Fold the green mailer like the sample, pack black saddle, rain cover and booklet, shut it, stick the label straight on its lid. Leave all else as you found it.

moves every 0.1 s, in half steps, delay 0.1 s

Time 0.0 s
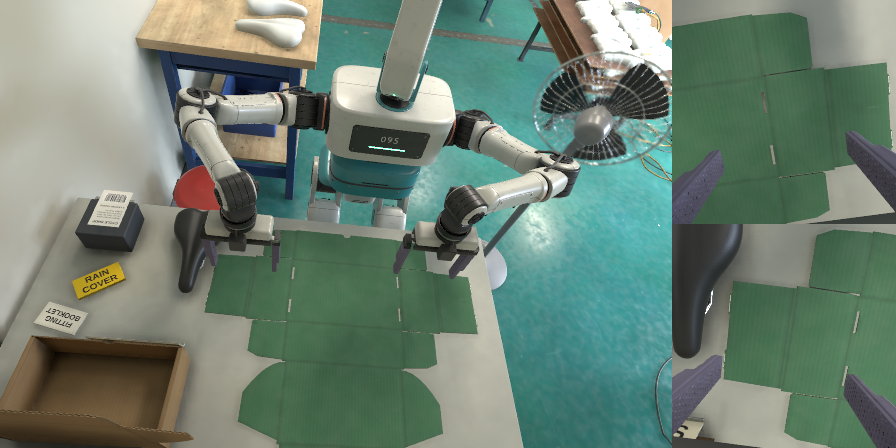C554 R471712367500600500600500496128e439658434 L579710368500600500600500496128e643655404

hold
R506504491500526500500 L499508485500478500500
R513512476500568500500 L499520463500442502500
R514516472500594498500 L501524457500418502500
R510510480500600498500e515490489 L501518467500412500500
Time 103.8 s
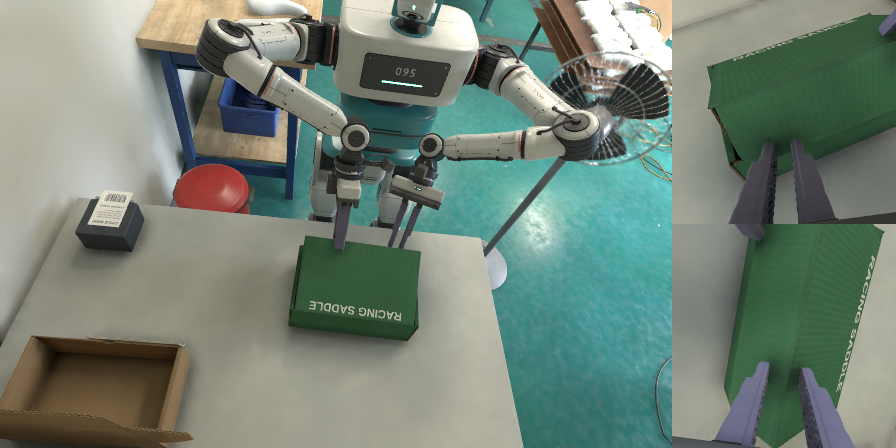C554 R525703380499591458498458410032e459614428 L564714388475571434406500535016e643630411

L537460528516500501500
L558456518533500501505
L567446499538500504500e607428585
L563432480533502507511
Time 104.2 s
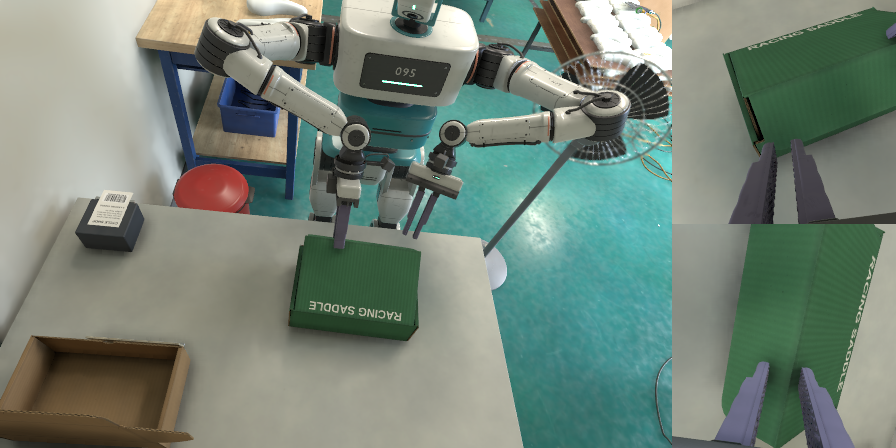C554 R525703381499591458498458409032e459614428 L576704391475582448406492534016e661618423

L544428454529502508500
L518432432527504510504
L484450417520506510500
L459472410516506509504
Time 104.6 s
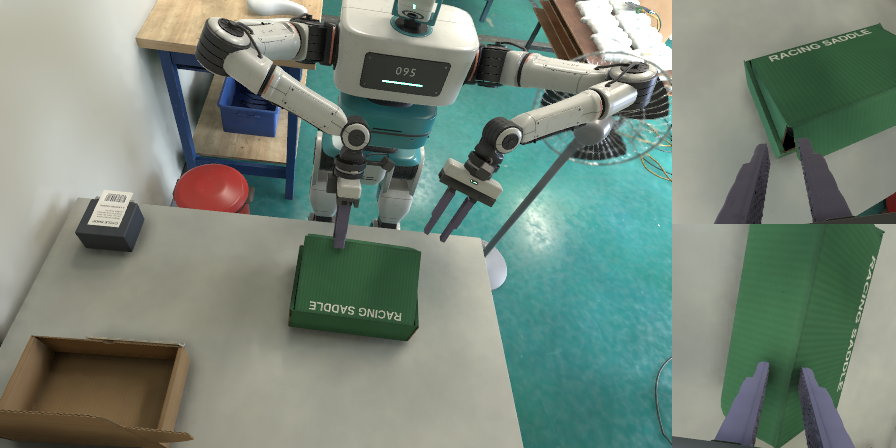C554 R525703381498591458498458409032e459614428 L580689377467588465408479534031e669613431

L443498411511506508500
L434516413507506507503
L429532418503506507500e422528441
R499502496502500500512 L428542424501504506500
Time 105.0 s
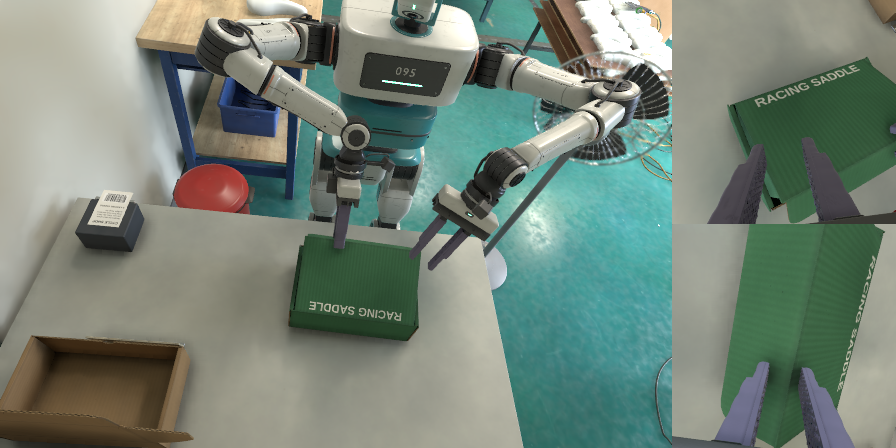C554 R525703381498591458498458409032e459614428 L566691358460588473411471536038e653618418

R498502491513502498500 L428554430499504506500
R498500487527504499524 L428562434497506505500
R500498488535504497500 L429570437495506505500
R500496488535504497514 L432574441493506505500
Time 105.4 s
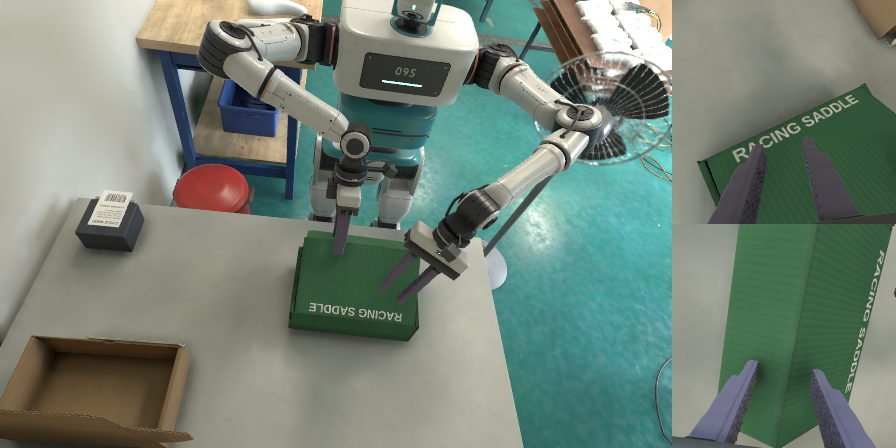C554 R525702379498597475495475403056e461615426 L550704343455586475414467540038e636631409

R501494486533506497500 L435580448487506505500
R500494490533506497500 L440582453480508506500
R502496492521502498500 L455568468485506503500
L472548486
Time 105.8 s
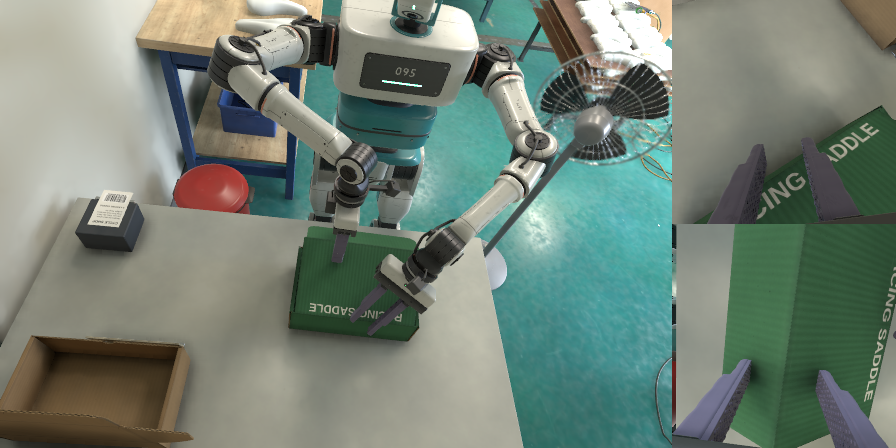C554 R525701377500600498492498400068e466619422 L538720333451581469418468547038e622645406

L479534494
L483532494498500500500
L488522498
hold
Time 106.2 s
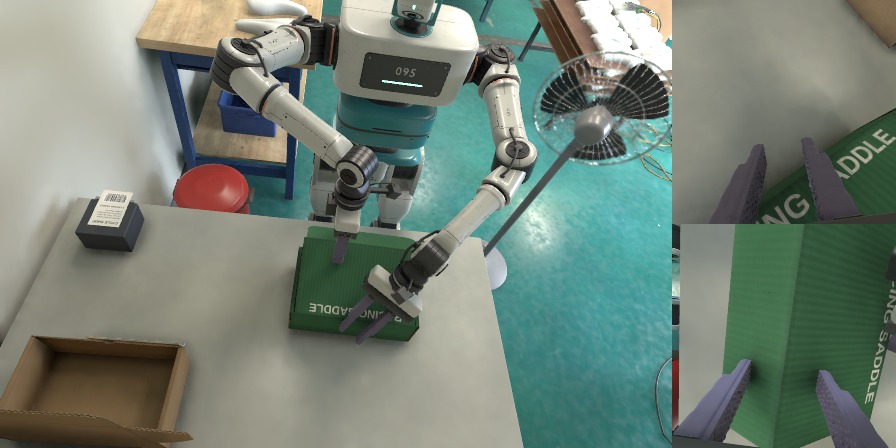C554 R525701376500600498492498400068e466619422 L534725332451581468418469548038e616650407

L497506504500500500503
L498506502500500500503
L498506502500500500503
hold
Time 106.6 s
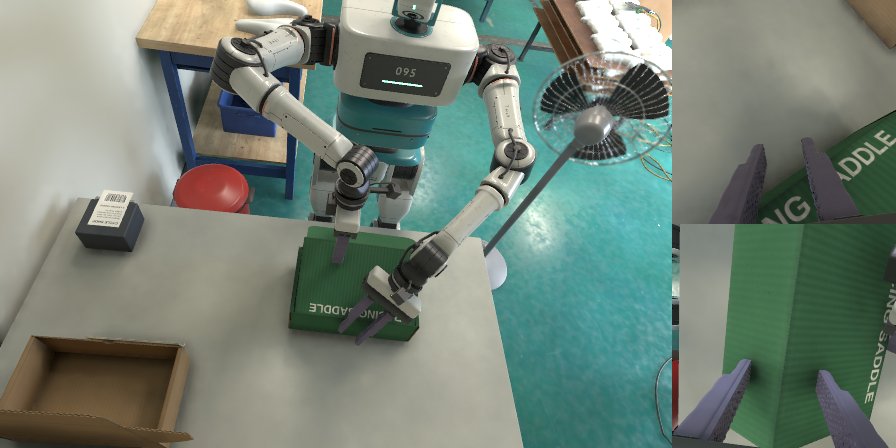C554 R525701376500600497492497400068e466619422 L534726332450581468418468548039e616651407

L499504504
hold
hold
R496510491477500501486
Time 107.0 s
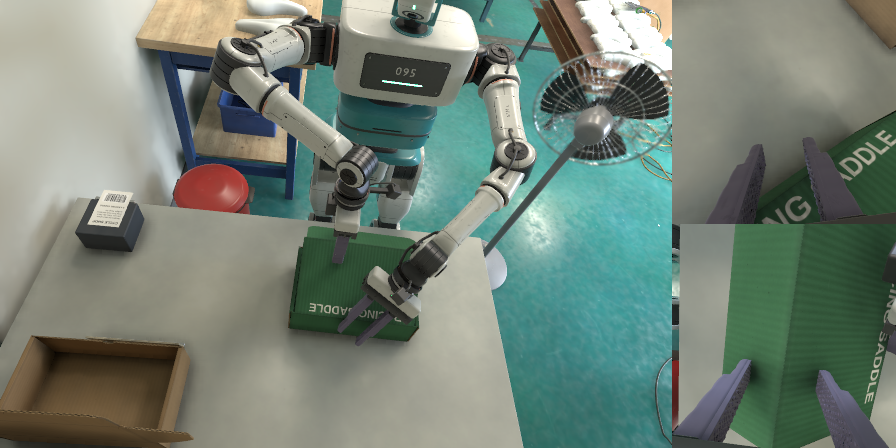C554 R525701376500600497492497400068e466619422 L534726332450580468418468547041e617651407

R494516480454500505473
R495516476446500505500
R497514477448500504500e493480513
R499508485467500501500
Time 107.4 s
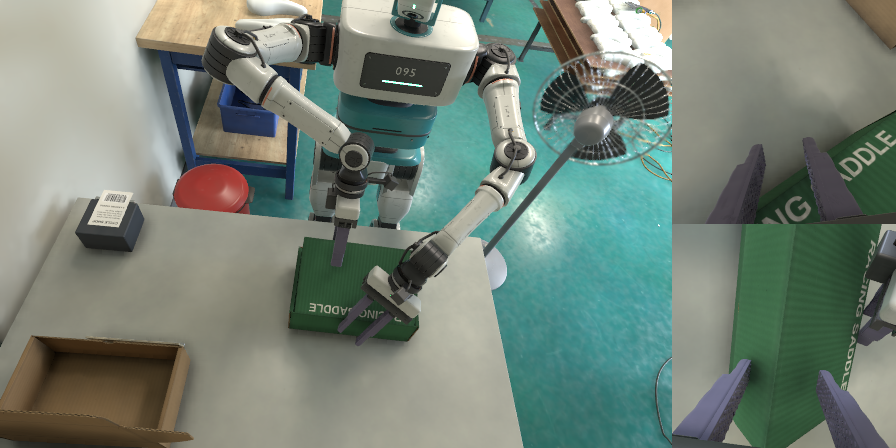C554 R525704373497593462492462408069e462614426 L534726332450580467418469547040e616651407

R500502492487500502500
hold
hold
hold
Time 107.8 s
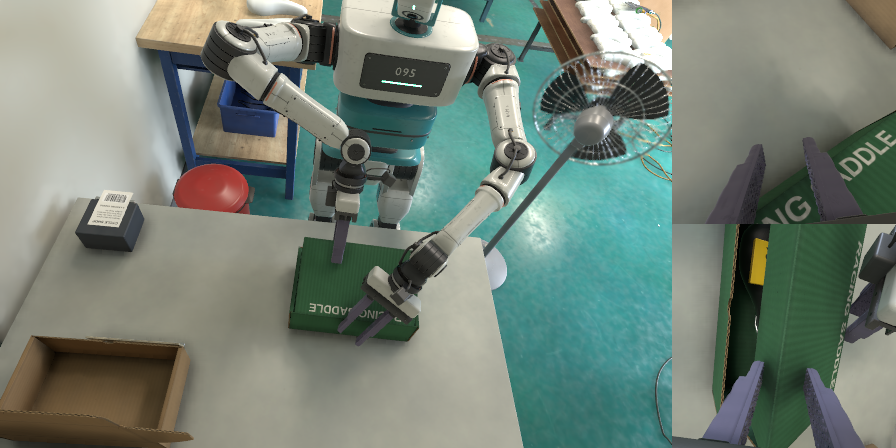C554 R525704373496591458493458410042e462614426 L534726332450580467418469547040e616651407

hold
R498516500487500502500
R499528506479500502504
R500530510482500500500
R500528512490500500521
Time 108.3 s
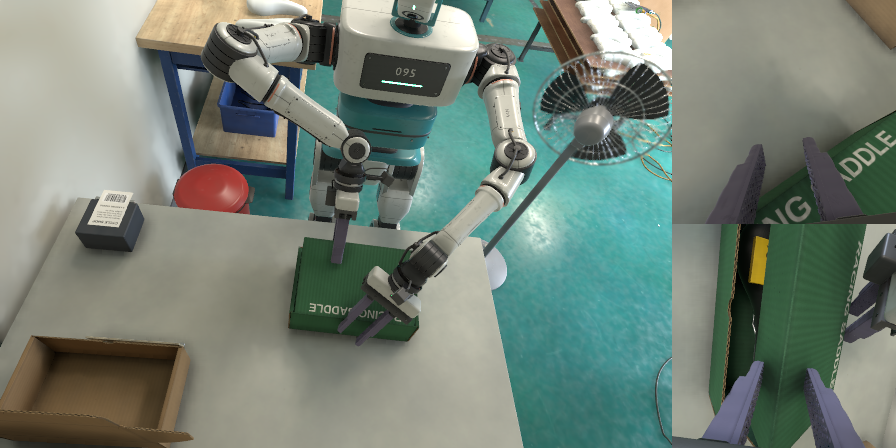C554 R525708374496586449493449414043e463616425 L534726332450581467418469547040e617651407

R500528518502500500500
R501528525512500500540
R500526529520500500524
R502528531527500497500
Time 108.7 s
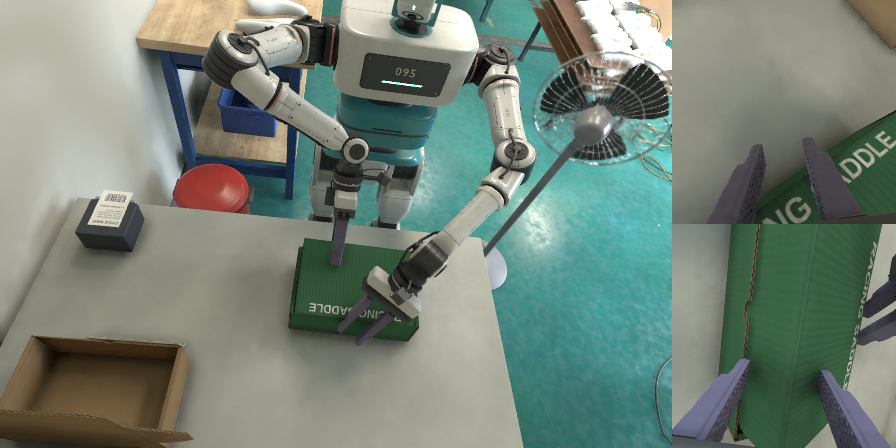C554 R525713378496587452493451413085e463618424 L534726332450581467418468547041e617651407

R502536529529500498500e503508495
R501542523525500499500
R501538515521500498500
R500530508515500499500
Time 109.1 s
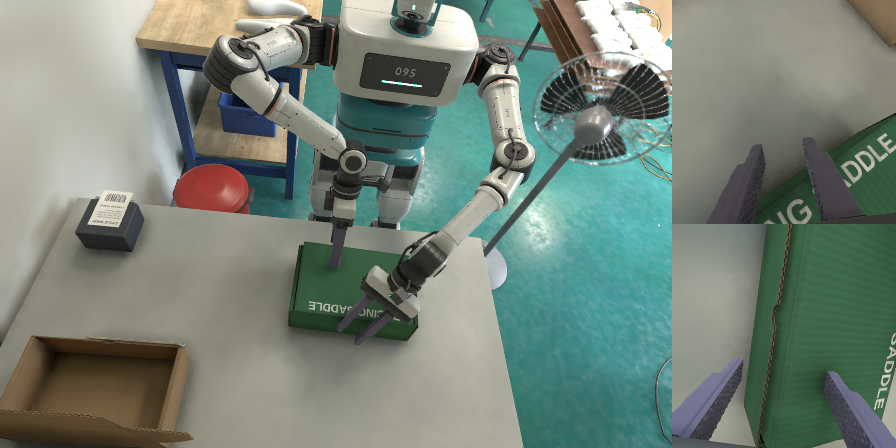C554 R525721383497595469493469405085e464621423 L534726332450581468418469548041e616651407

R501516504508500500500
hold
R500502500
hold
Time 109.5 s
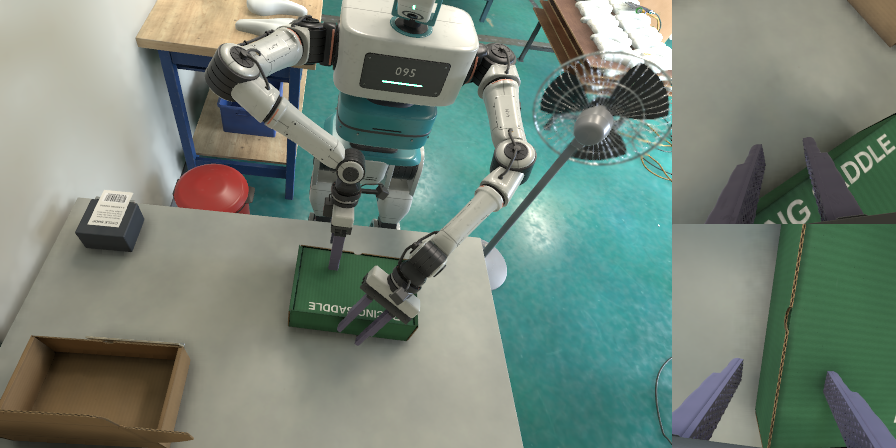C554 R525723384498596474493474404085e464622422 L534726332451581468418469548041e616651407

hold
R500482500 L514466503
R494464501500506500500 L527434508500504498492
R464464507497540495500 L540432522498524487500
R427476516496574491495e457482532 L543452537497544477484
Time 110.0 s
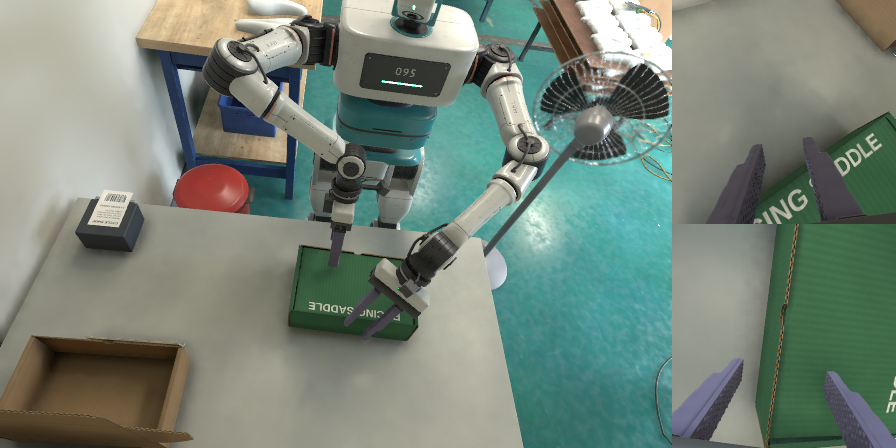C554 R522718385496596473480473406085e461620425 L539715335451582471421472554041e623643406

R399484526498584487500 L545472542495556473500
R383488533502580482488 L544486544496562471477
R378492538503574474500 L544490544494562468500
R379494541504570470494 L544490544495562466492
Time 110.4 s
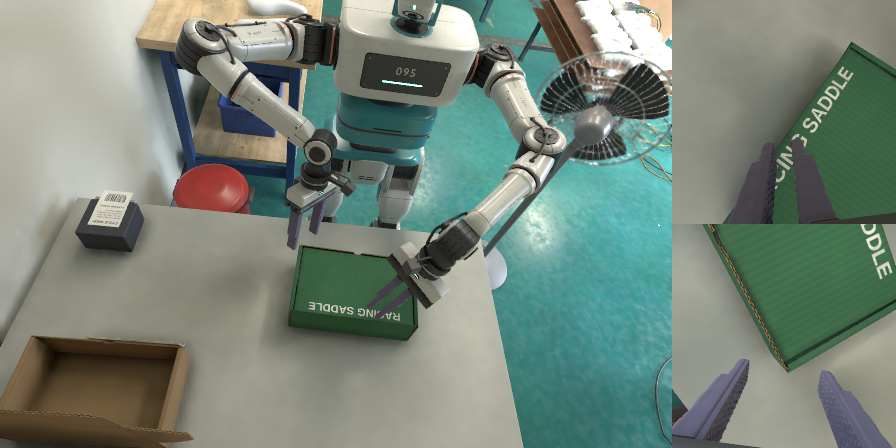C554 R498715392495597477426481436073e440621442 L549711344462591486448491585017e627638407

R383498544505568466500e401548645 L547490542495562466500
R385498542503566464494 L547490540494562468492
R390498541502564460500 L547488540496562469500
R394500542499562457494 L543488537496558469500e493470503
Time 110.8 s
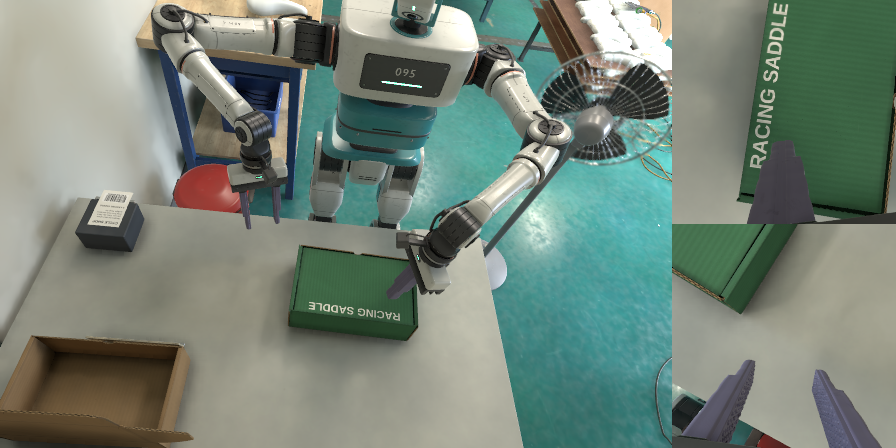C554 R473714401513597478402508480061e422636477 L560708353481598496492503600000e627633407

R392500541495562454500e497592667 L526492522498536481500e497476504
R388500540493564454494e520576653 L509498506499512494500
R382498539491564455500e536566636
R384496538487562454494e546564614 L500502500
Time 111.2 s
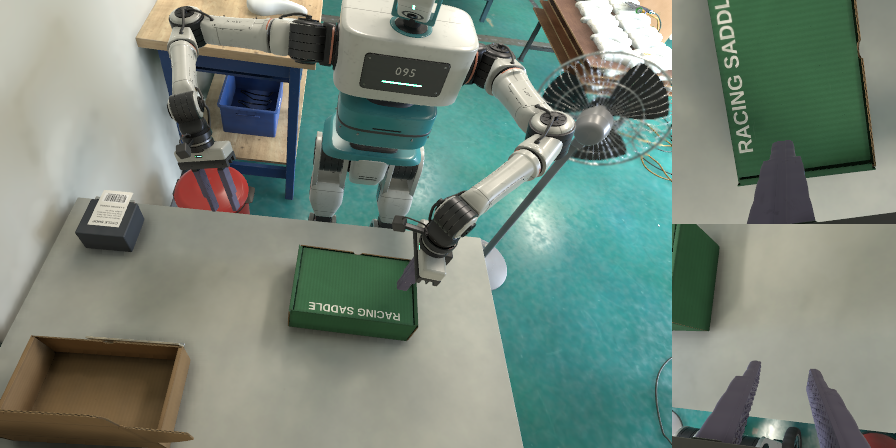C554 R448714410532586461413543525049e425655511 L563707356489599497509504600000e626630407

R384496540483560456500e551560590
R382496537482560458494e552554574
R378496536481560461500e548550555
R376494536479560465500e543546539 L500500500
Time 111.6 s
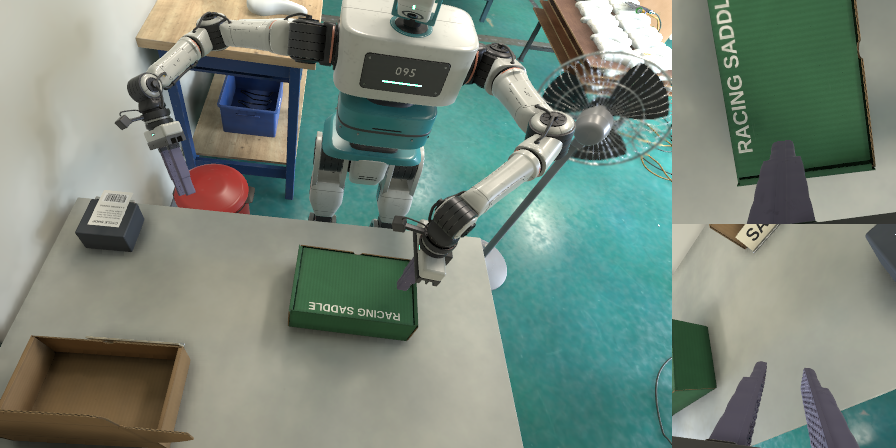C554 R422712419534567434451572549037e437667528 L563707356489599497509504600000e626630407

R374494538479558471500e539542528
R370494537480558476500e531536517
R367494534482558480500e524528511
R371494533484556487500e517520506
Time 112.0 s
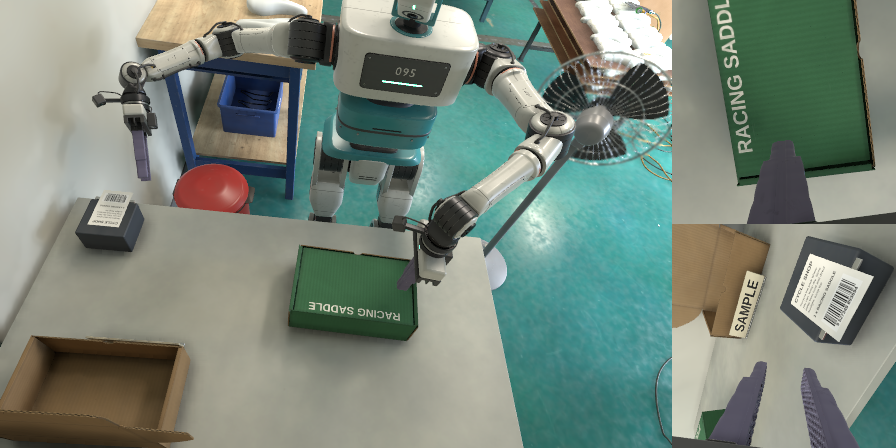C554 R393711427512550414490587549037e444675532 L563707356489599497509504600000e626630407

R410496522491540492500e509510504
R458500508498522498500e504502503
R486502499
R498500498502502502500
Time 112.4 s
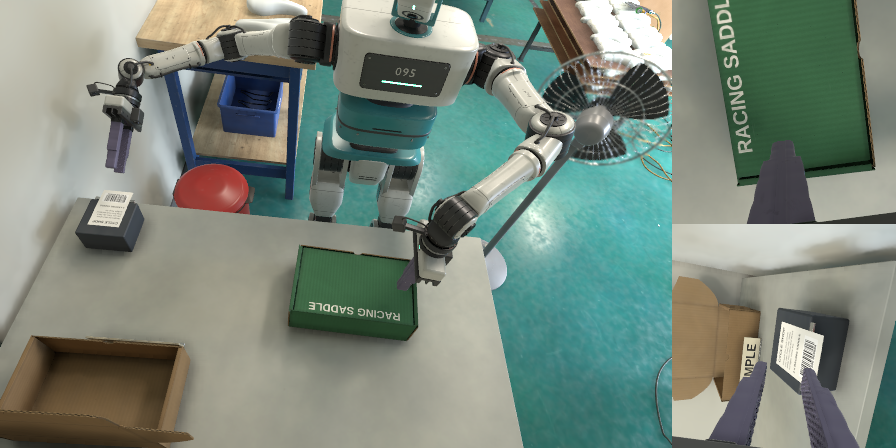C554 R380711430496546412503589546037e445677533 L563707356489599497509504600000e626630407

hold
hold
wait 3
L500500502
hold
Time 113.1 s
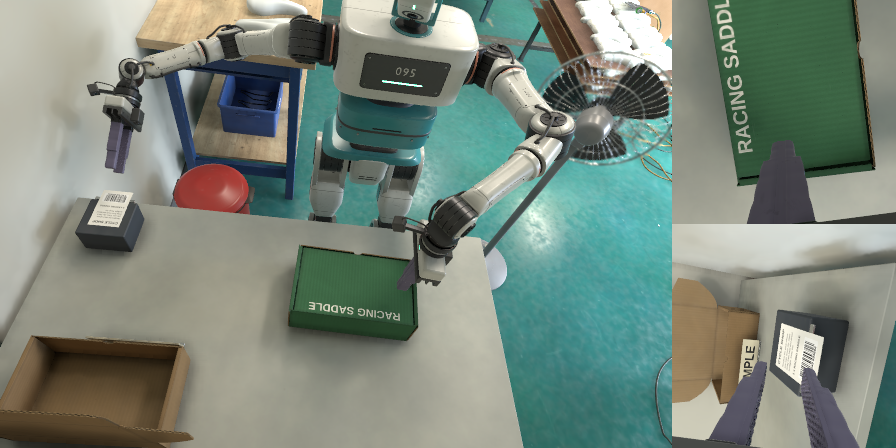C554 R380711430495547412502588547037e445676533 L563707356489599497509504600000e626630407

hold
R498526502482498500500
R496552501463498501500
R497560495459498500500
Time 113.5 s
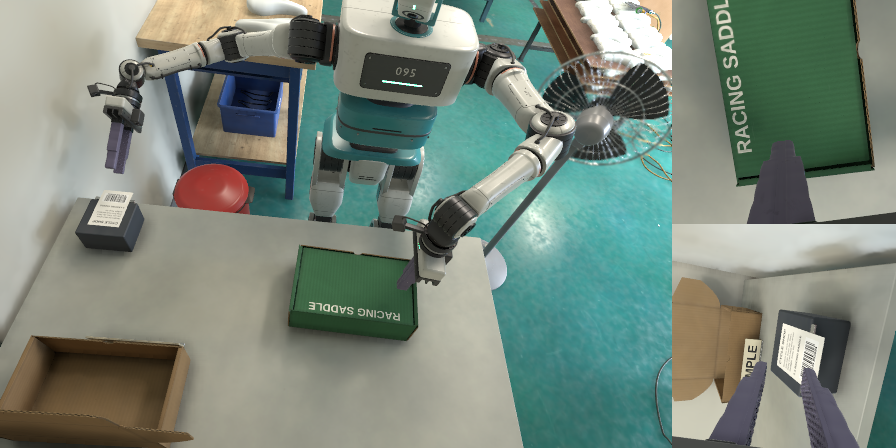C554 R380715431496538408502592538037e449686529 L563707356489599497509504600000e626630407

R500550488465498501500e515558444
R500532478479500502500e500530459
R498516471491500502500
R499508467
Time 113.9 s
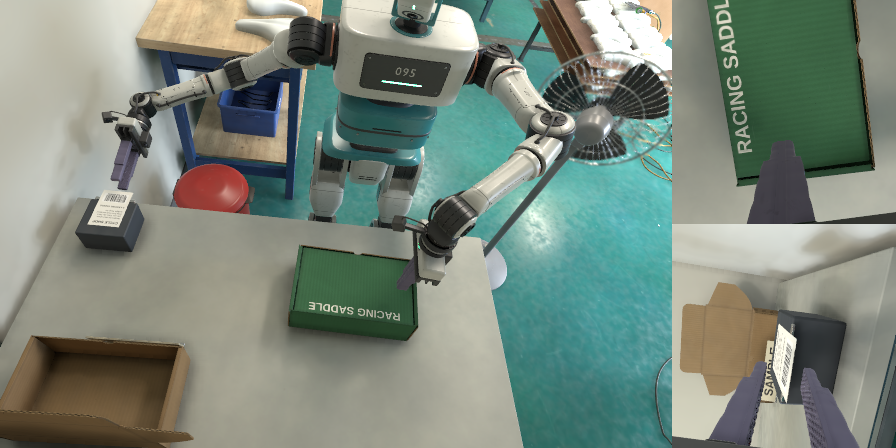C554 R380724427497517402501598517037e450694519 L563707356489599497509504600000e626630407

R500506469502500500463
R499504484e493494496
Re493494503
hold
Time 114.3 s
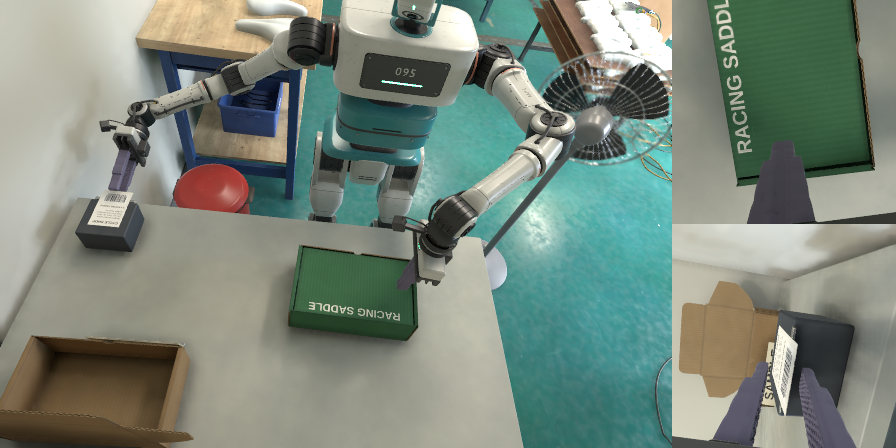C554 R380725422497517402500598517011e448694517 L563707356489599497509504600000e626630407

R500500500
hold
hold
hold
R499488504
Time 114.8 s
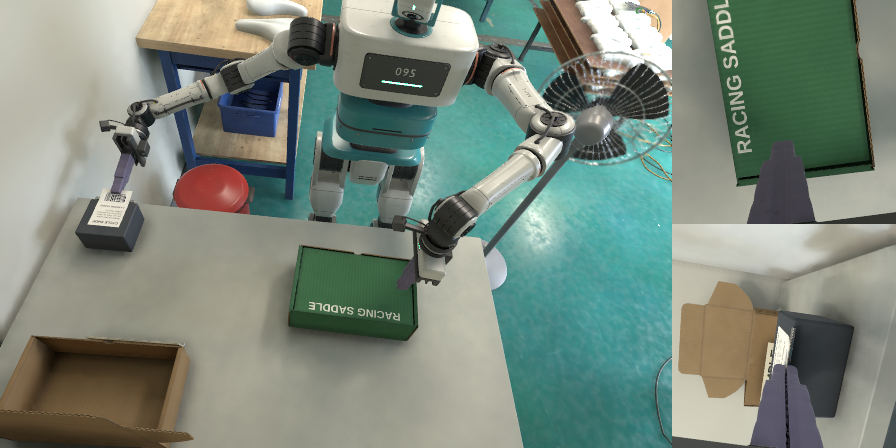C554 R379725422497517402500598517000e448694517 L563707356489599497509504600000e626630407

R500474508500500500500
R501450515
R500438518
R501426516
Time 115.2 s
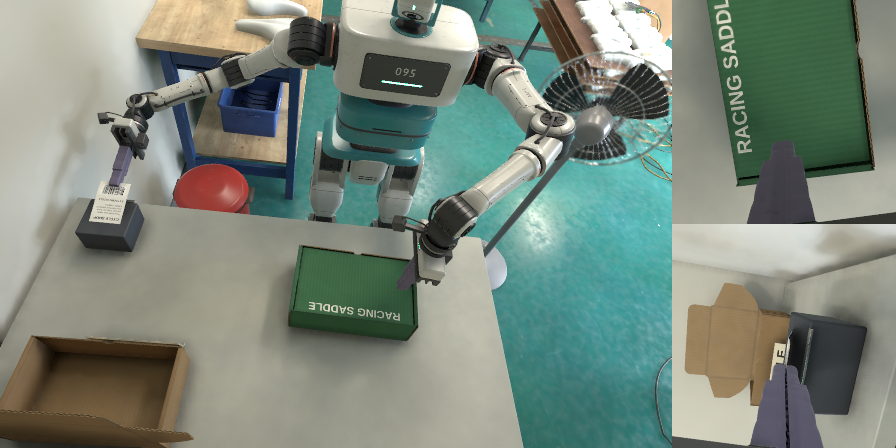C554 R380715425497518402500598518000e449690523 L563707356489599497509504600000e626630407

R506424511
R529442488504494501500
R555464460510490502500e494476519
R575478442510490502500
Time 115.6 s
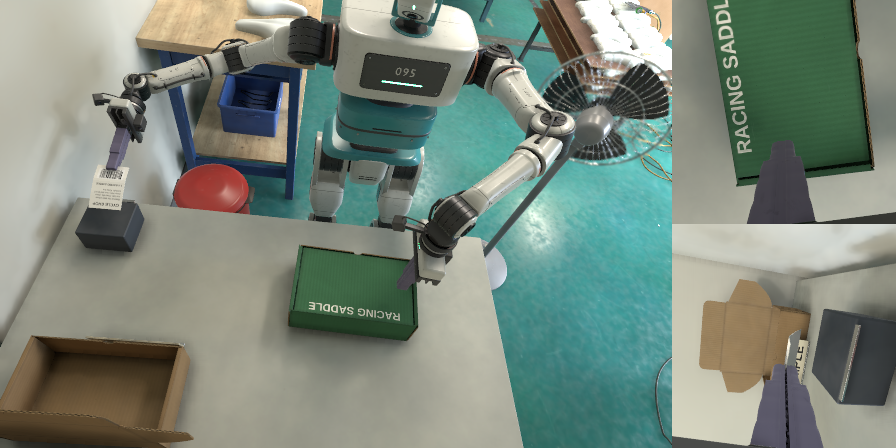C554 R386703422500522402499598522000e448684530 L563707356489599497509504600000e626630407

R587482436508492502500e491464523
R593486435508494502500
R597488436506496499500
R598488440504498499500
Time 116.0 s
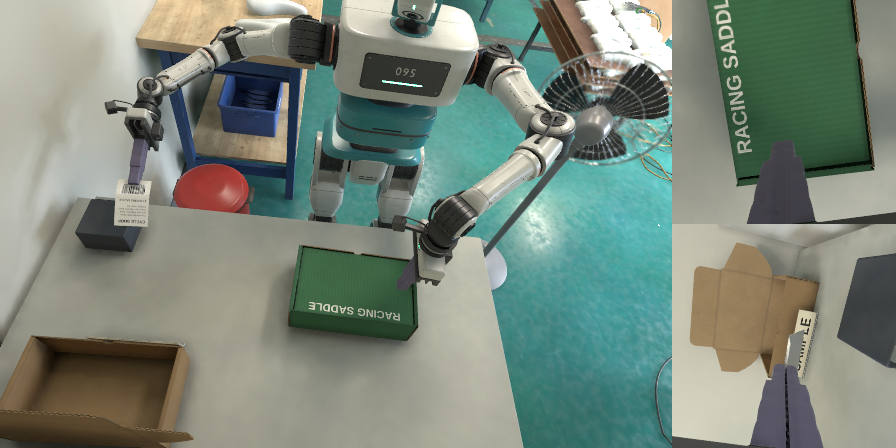C554 R406699407504528404497596527000e445675534 L563707356489599497509504600000e626630407

R599488443504498501500
R599488443506496501500
R597488446
R582490458502500500500
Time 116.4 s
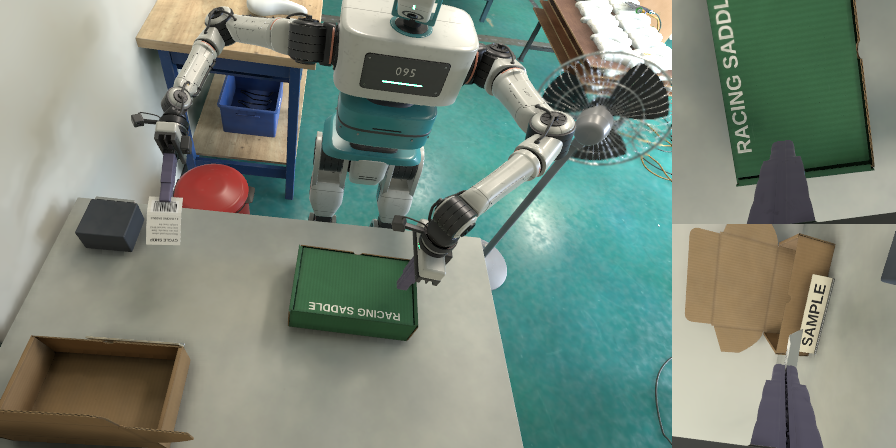C554 R428697395506531405496595531000e436659531 L563707356489599497509504600000e626630407

R566490466502500500500
R561492470502498500500
R564494468502498500500e467430430 Le500500500
R572494466502500500500e474452427
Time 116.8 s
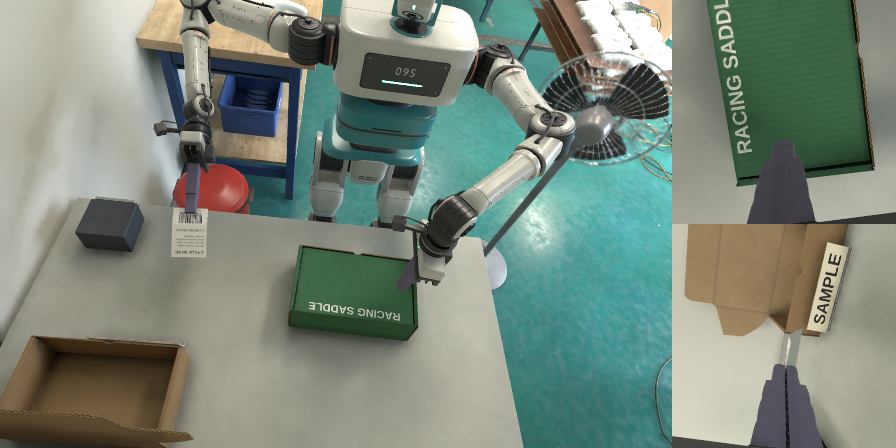C554 R443695387506533406496595532000e426639517 L563707356489599497509504600000e626630407

R581494465504500501500
R591494463504500501500
R600494459504500501500
R606496460504502501500
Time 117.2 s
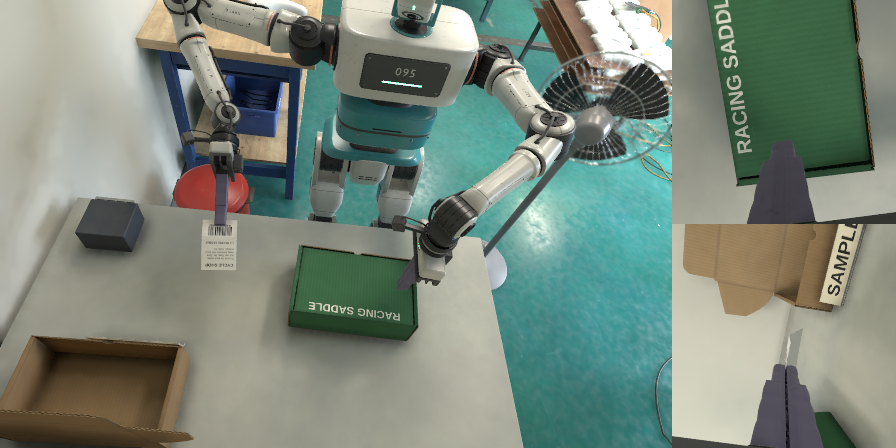C554 R463693379506535407496594535000e422638499 L563707356489599497509504600000e626630407

R607496465504502501500
R609496467504502501500
R609496467e521558376
R610498471502502498500e537552369
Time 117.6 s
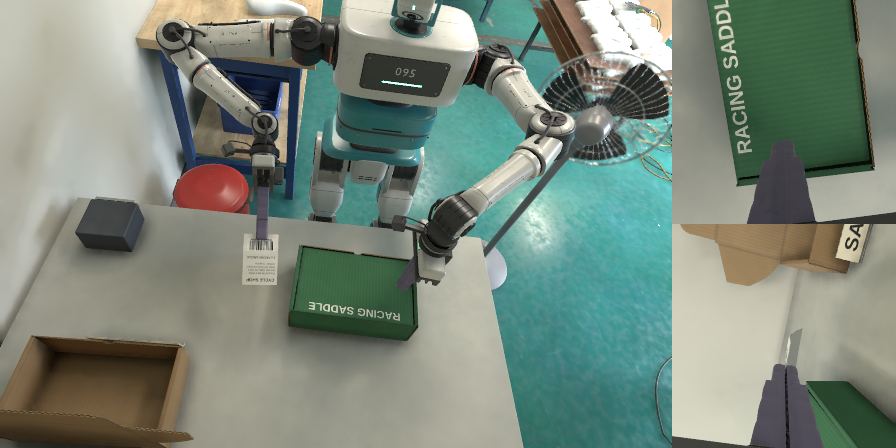C554 R487693371505538408496593538000e423651474 L563707356489599497509504600000e626630407

R611498474504502499500
R612504480504504501500
R613506484502506500500
R614510491502506498500
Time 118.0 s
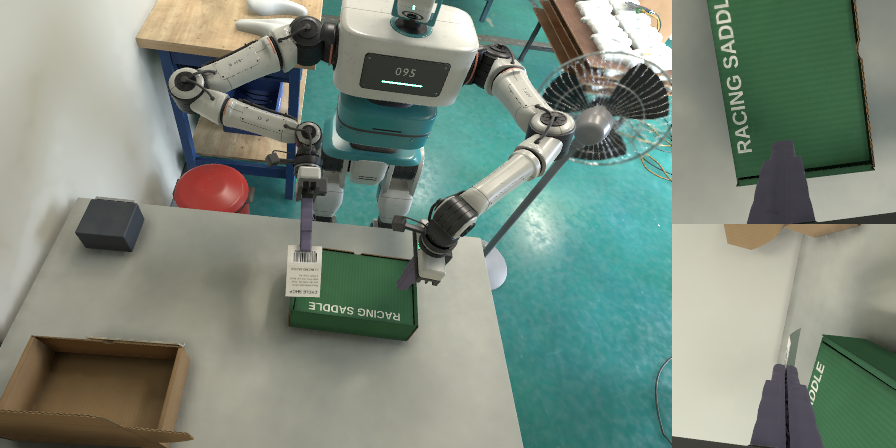C554 R512693366502540408497592540000e438663446 L563707356489599497509504600000e626630407

R613516496502506498500e610546402
R609526508502510498500e621546416
R601532516500514498500
R566528516498512498500
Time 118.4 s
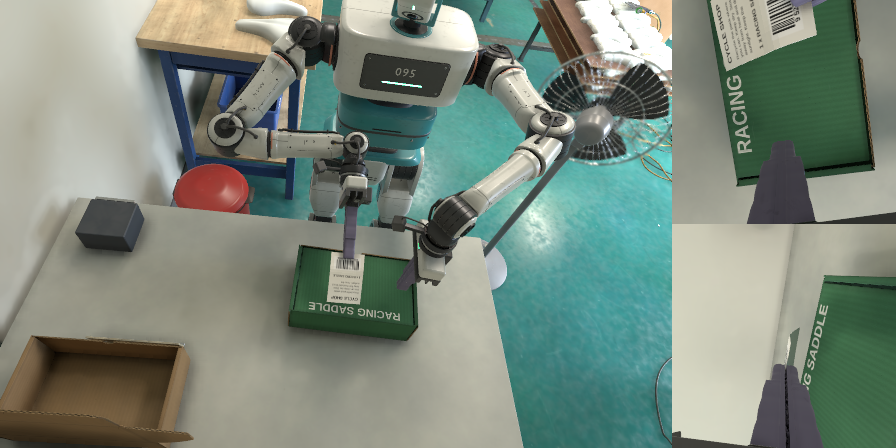C554 R536699367495542409501591542000e464674427 L563707356489599497509504600000e626630407

R527516510498508500500
hold
R500502500
hold
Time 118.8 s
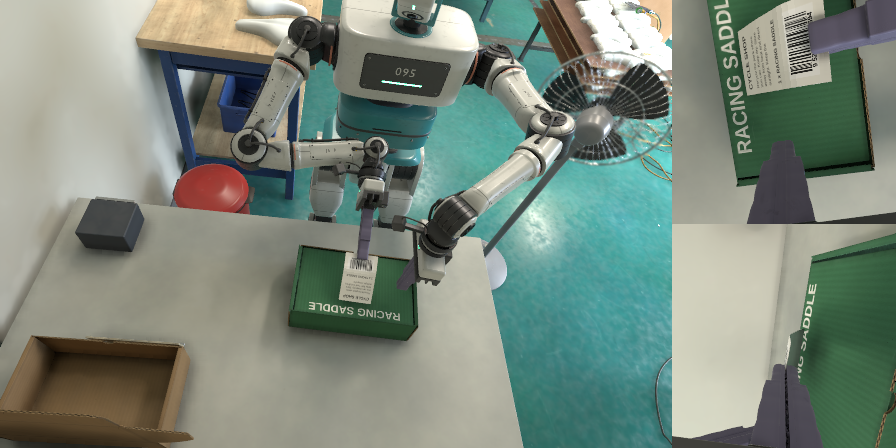C554 R539701368492541409503591541000e470677426 L563707356489599497509504600000e626630407

hold
R499514504502498498500
R500528510506498499500 L496500501
R502534513508498500500 L471502504
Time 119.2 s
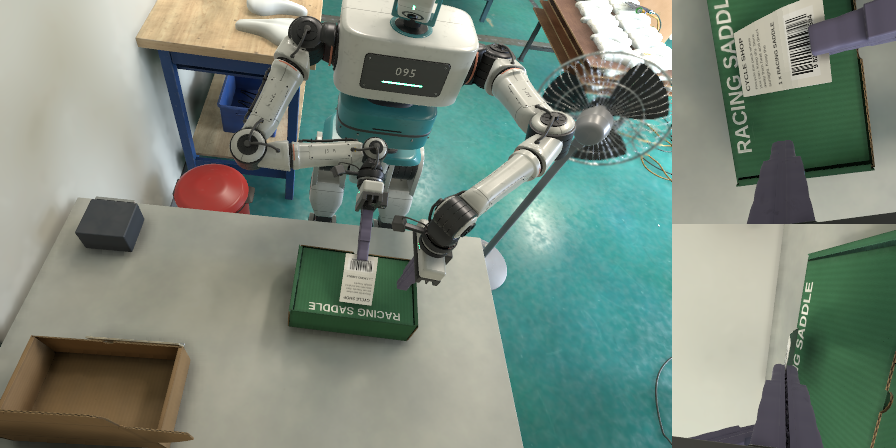C554 R539704369493543410503590543000e469678427 L563707356489599497509504600000e626630407

R502532513506498499500 L443506509
R499532514506500499500 L430508512
R501530515 L428508512
R503528513 L431508510
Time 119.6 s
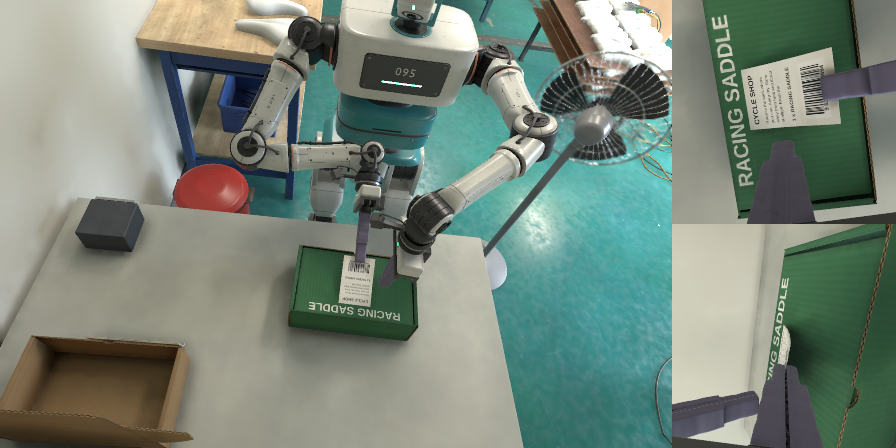C554 R539711372493547412503588546000e469681429 L549709358489599497509504600000e614632407

R502530513 L437512510
R500532510e499508506 L455526511
R500530508 L478540510
R501518504 L493542507
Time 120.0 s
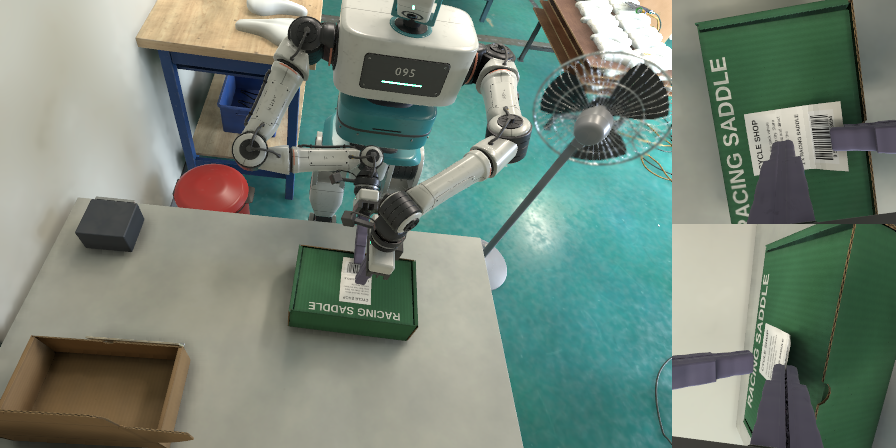C554 R540717374493546412503589546000e469683430 L539714361489599497509504600000e605636408

L499536504500500500500
L502526502
L500520500
L500510500
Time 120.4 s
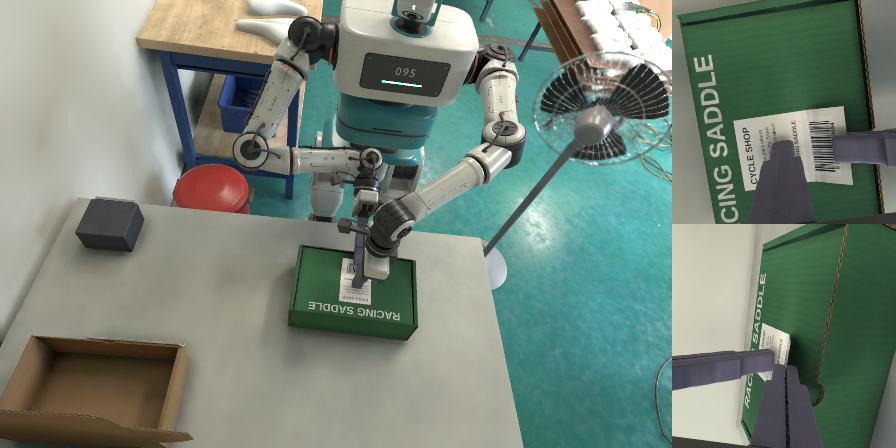C554 R540718374493545411504589545000e469683430 L539720362489599497509504600000e605639408

hold
L500510500
R501506504504498501510
R501506504504498501509
hold
